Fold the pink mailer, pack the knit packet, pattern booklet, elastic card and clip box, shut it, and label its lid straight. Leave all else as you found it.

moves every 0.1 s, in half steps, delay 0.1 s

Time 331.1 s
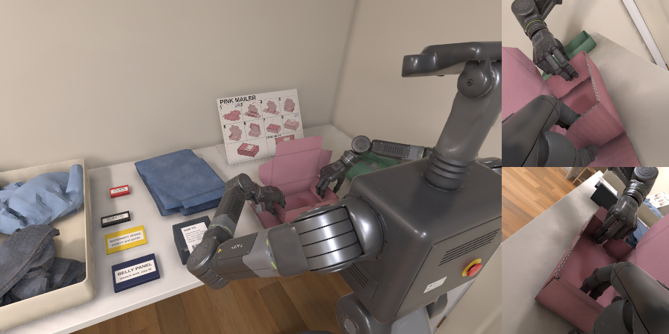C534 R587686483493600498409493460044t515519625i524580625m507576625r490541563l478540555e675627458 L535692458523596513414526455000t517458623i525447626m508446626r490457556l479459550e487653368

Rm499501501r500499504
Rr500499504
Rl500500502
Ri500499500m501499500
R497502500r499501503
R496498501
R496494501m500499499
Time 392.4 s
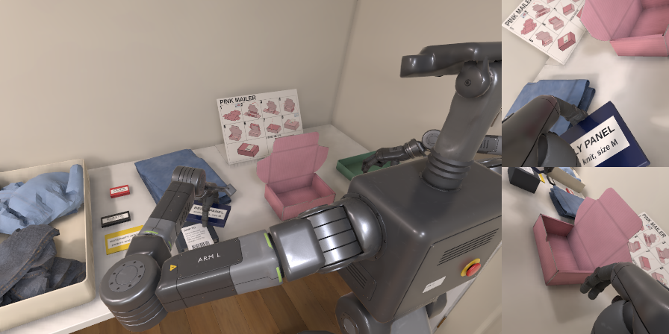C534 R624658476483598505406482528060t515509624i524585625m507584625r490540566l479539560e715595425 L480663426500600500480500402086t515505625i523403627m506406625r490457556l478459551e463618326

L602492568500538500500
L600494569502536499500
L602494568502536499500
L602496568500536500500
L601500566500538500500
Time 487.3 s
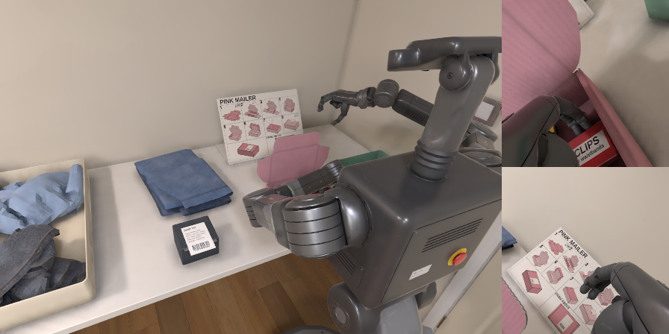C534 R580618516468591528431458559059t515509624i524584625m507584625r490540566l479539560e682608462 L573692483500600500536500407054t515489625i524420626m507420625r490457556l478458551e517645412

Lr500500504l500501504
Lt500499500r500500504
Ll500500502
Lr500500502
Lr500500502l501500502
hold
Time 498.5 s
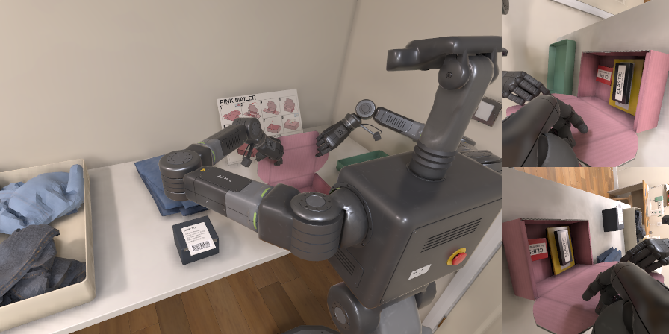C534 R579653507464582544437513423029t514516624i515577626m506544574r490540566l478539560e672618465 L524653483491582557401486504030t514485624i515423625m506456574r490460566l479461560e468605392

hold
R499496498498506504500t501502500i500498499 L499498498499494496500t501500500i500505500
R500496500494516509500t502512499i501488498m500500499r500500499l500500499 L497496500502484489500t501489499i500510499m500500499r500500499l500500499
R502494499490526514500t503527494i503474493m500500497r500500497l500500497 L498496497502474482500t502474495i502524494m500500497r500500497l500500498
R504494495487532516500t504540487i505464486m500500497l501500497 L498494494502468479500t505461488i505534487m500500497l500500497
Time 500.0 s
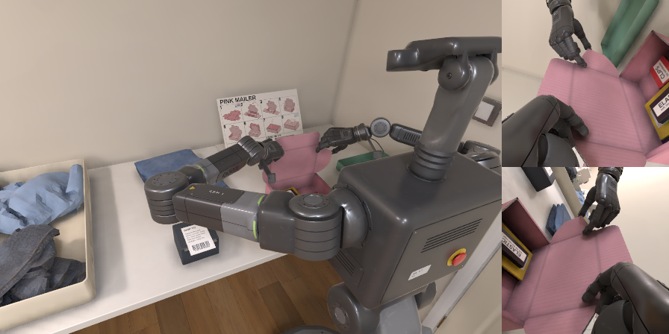C534 R580651504464582544407472478031t514513625i515574625m506544575r490540566l478540559e687621455 L526652480491582556421528446030t514487625i515426625m506457574r490460567l479461560e462612380

R495494489485534520500t505546484i505465486m500500497l501500497 L508494494504466478500t505454483i505536485m500500497r500500497l501500497
R495496486485534520500t504534487i504473489m500500497r500500497 L511494495504466478500t500509502i498488503m500500502r500500501l500500501
R499494491487530516500t504518494i502486495m500500497r500500497l501501498 L507494495502468479500t502521505i497480505
Rt505507499i501495499m500500497l501500498e504506492 Lt503526505i496476505l500500502
Rt505500501i500502501m500500497r500500497l500500498 Lt503518502i496484501
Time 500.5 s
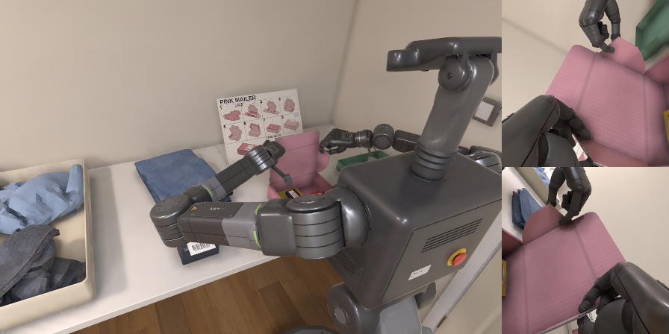C534 R579651502464582544410457506000t512541620i518554621m506544569r491540562l479540556e690623452 L527651479491583556444542428017t514476624i516431625m506457574r490460565l478461559e466627377

Rt504495502i498507502m500500497l500500498 Li497490500
R498498497t504493503i498509503m500500497r499500497l500500498 L500500500502500499500t503504500
Rt503493502i498509503m500501498r499501499l500501499 Lt502499500i499498500
R498498497t501500501i499502501m500501500r499502500 Lt503496500i500499500
Rt501488501i499507501m500501505r500501505l500500504 Lt502495500i500501500
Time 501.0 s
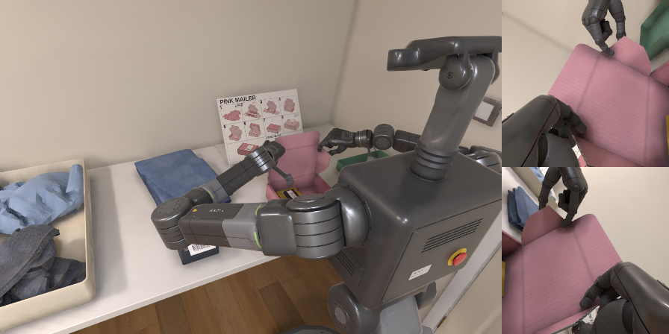C534 R579651502464582544410457507007t514532624i516565625m506544565r490540558l479541553e691622451 L528651479491582556445543428035t515488625i513421626m506457574r490460566l479461559e466628376

R499498498t501486501i499507501 Lt502493500i500502500
Rt502485500r500500504 Lt502492500i501504500
Rt502490500i500503500m500500502r500500502l500500502 Lt502492500i501505500
Ri500503500m500500502r500500502l500500502 Lt501492499i501505500
Rt501498500m500500502r500500502 Lt501493499
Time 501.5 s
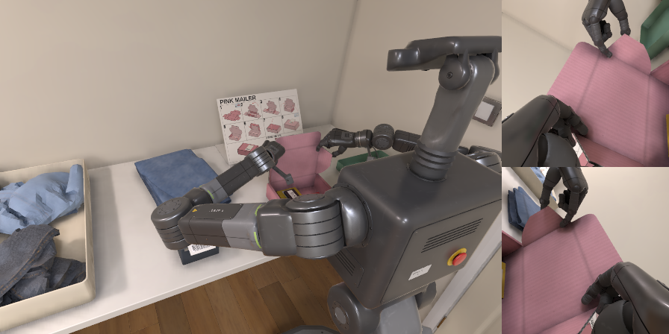C534 R579651502464582544410457507027t515516624i515571625m506545571r490541564l478540558e690623451 L527651479491582556445543428026t516482625i515425626m506457574r490460566l479461559e466628376

Rt502501500i500503500m500500502 Lt500494499
R500498497498506504500t502503500l500499501 L502496496500494497500
R497498495494516509500t501504500 L505496497502484489500
R494496492492522513500t501505500m500499501 L508494497504478485500
R493496490494516512500t501505500i499502500l501500500 L508494497505484487500
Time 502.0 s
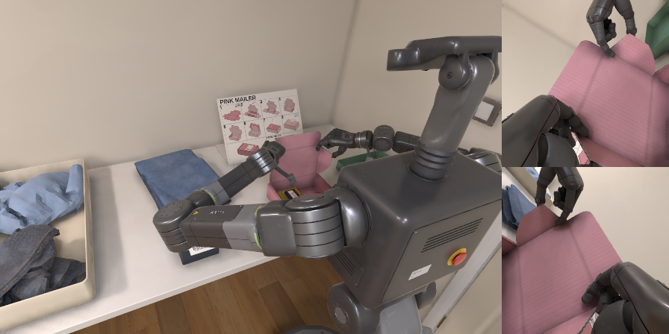C534 R579651502464582544412454513027t515517624i516572625m506544573r490541565l478539559e690624451 L528651479491582556452546425020t515477624i515427626m506457574r490460566l479461559e467630376

R494496487499500508500t502505500m500499501 L509496496505500494500t501498500
R492498486506482501500t502505500i499500500 L510498493507518503500t501499500
R494498485512468496500t502506499i500499500 L511500492507532510500
R497498485515464494500 L511500492508536514500
R499500488515464497500t502506499e505462511 L509500491506538515500
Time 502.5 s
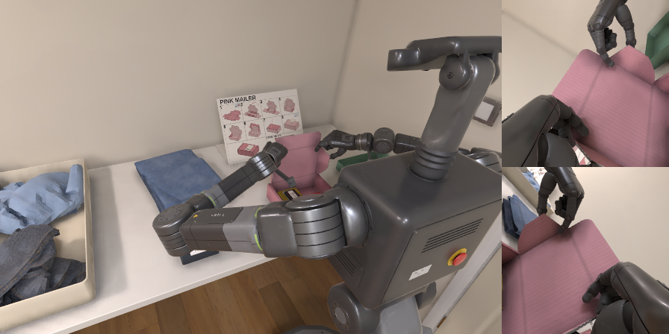C534 R577651499458580543413452504024t515519624i515573625m507543574r490541565l479539559e691623450 L531651478497580560445549433021t514478624i515427626m506457574r490460566l479461559e467632374

R497500490514464495500t502506500i500499500e497490507 L510500490506538515500
R497500490514464495500e492510503 L510500493506538513500t503498499
R495500489517462496500e486520505 L511502495506538513500
R496502491517462496500 L509504496506538513500
R494502492514464495500 L506504498506534513500
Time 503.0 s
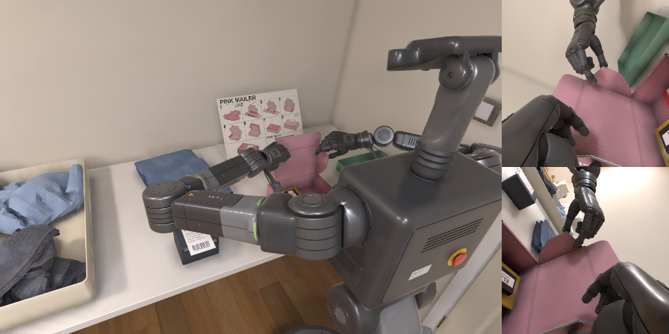C534 R577651497449577539414457472022t516521625i515573625m507543574r490541565l479539559e691620452 L534651477507576564421544457022t515479624i515427626m506457574r490460566l479461559e462615376

R495504493512466496500t500505499 L503504500505530511500
R497504495512466496500t500504499 L498504501505530511500t502498500e540350563
R497506495514466495500 L497506500505532514500
R497504495511472495500 L501506494503528510500
Rt500502500 Lt500498501
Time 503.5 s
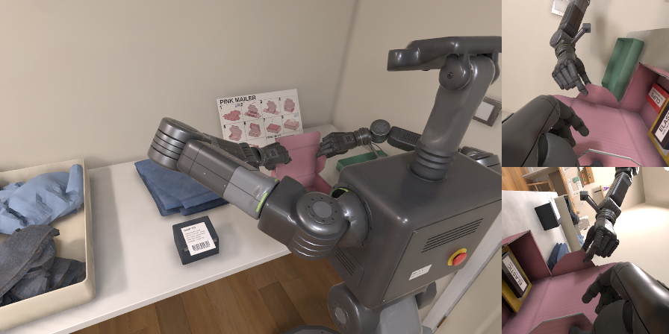C534 R576652496441574531425464445019t516523624i515573625m507543574r490541565l479539559e686625454 L534652478516574565409536481022t516479624i515427626m506457574r490460566l479461559e467583389

Rt500501500
hold
Rt499501500 Lt500497500
R500500497500500500500t499500500i500497500 Lt500498500i500506500
Rt499499500i500495500 Li500507500
R503500498 L502500496t500498499i500507499
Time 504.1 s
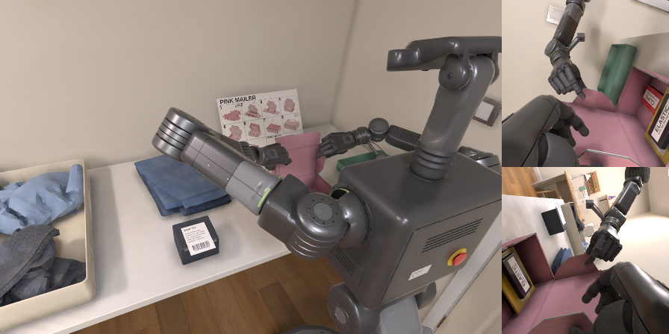C534 R576652496440575530427465441020t515523624i515572625m507543574r490541565l479539559e684626455 L534652477518574564408535485022t515480625i515428626m506457574r490460566l479461559e470578391

R504500499i500495500 L501500494501500502500i500507499e494512495
R506500498501500502500i500495500 Li500506500e487520489
R506500498i500495500 Lt500499500
R504498499503498500500i500495500 L499498496502500499500i501505500
R504500499t500501500i500495500 Li501506500
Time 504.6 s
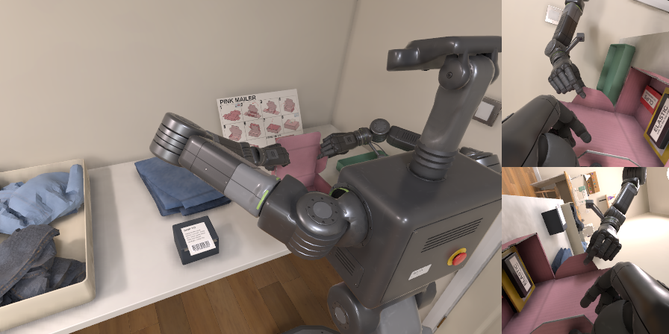C534 R577653496440574530427465441019t515520624i515565625m507543574r490541565l479539559e685626454 L534653477517574565407534485018t514480624i515438626m506457574r490460566l479461559e468581390

R503498498i501495500 L501500494503498500500i501506500
R505498497i501495500 Lt501498500i500505500
R506498498501500502500i501495500 L500500493i500506500
R506498498i500495500 Lt502492499i501505498
R504498499i500495500 Lt502481496i502514493m500500497r500500498l500500498
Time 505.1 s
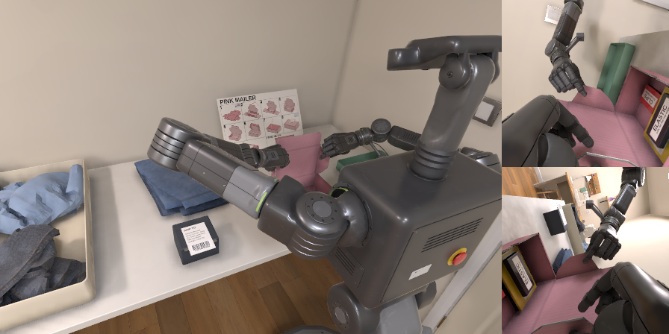C534 R578653496440574530428466440015t514520624i516557626m507543574r490541565l479539559e686626454 L534653476516574566407534485015t514481625i516446626m506457574r490460566l479461559e467583389

Ri501495500 Lt503470492i504522488r500500497
Rt501509499i501495498 Lt503468489i505522486m500500497l501500497
Rt502520496i503486493m500500497r500500498l500500498 L500496497t503475490i504517489m500500497r500500497
Rt503530491i504478487r500500497 Lt503474490i504520489m500500497r500500497l501499498
Rt503531489i504478486m500500497l501500497 Lm500500497l501499498
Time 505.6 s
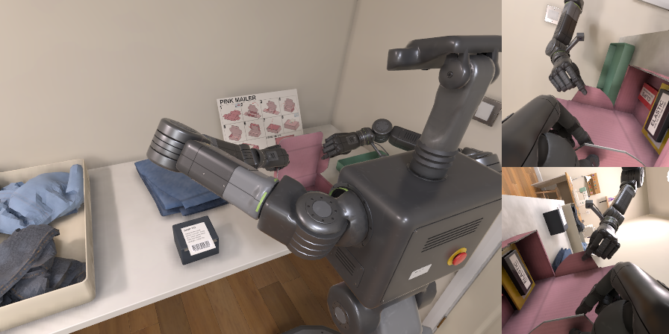C534 R579653496439573531428465440005t515525624i518547623m507543574r490541565l479539559e686626453 L534653476516574566407534484000t515469623i518457621m506457571r490460563l479461556e467583388

Rt502526490i503482488m500500497r500500497 Lm500500497r500500497l500500498
Rt503527490i504480488m500500497r500500497l501501498 Lt504473489i504520487m500500497l500500498
R497498495m500500497l500500498
R498502487507498503500i504479488m500500497r500500497l500500498 L509502491508502501500m500500497r500499498l500499498
R502508472517498507500m500500497l500500498 L518510480519502506500
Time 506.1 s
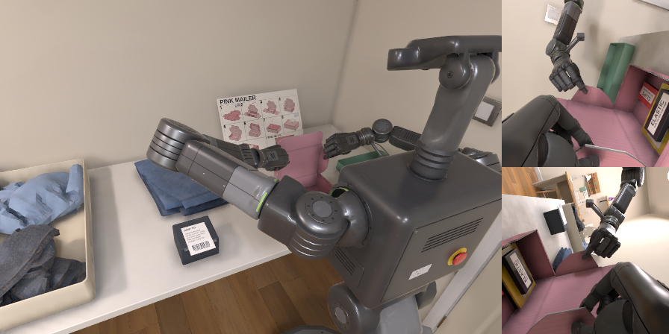C534 R579653497440573531428466440000t515530623i518544622m507543568r490541561l479540555e686626453 L534653476516574566407534484000t515470623i518458622m506456566r490460559l479460553e466583388

R505516462525500511500 L522516469524500510500
R507520458526500513500m500500497r500501498l500501498 L521520463528500512500m500499499r499499498l500499499
R508522460526498513500 L517524466528502512500
R508526463525498511500 L516528467528502512500
R507528465525498511500m500501499r499501499l500501499 L514530471527500510500m500499499r500498499
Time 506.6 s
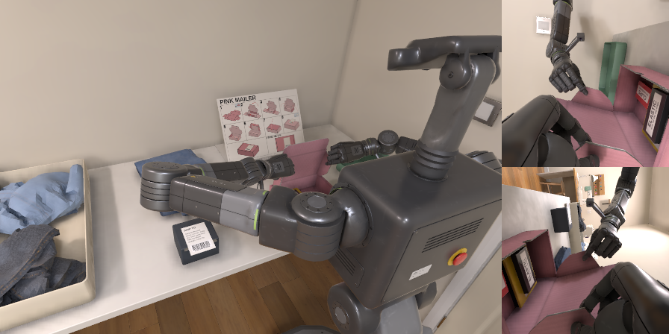C534 R582657490434562543430471435000t515529623i518543622m507543564r490541558l479541552e693628446 L538656470511562578405529490000t515470623i518457622m506456563r490458556l478458551e461606377

R508532467525498511500e521518463 L514534471527500510500
R508534470525498511500 L510536473527500510500
R505536472525498511500r500501499l500500499 L510538476524502510500
R503538473525498511500e501556446 L508540477524500510500t506475490i505522486
R501542474525498511500e492572437 L508544477525500511500
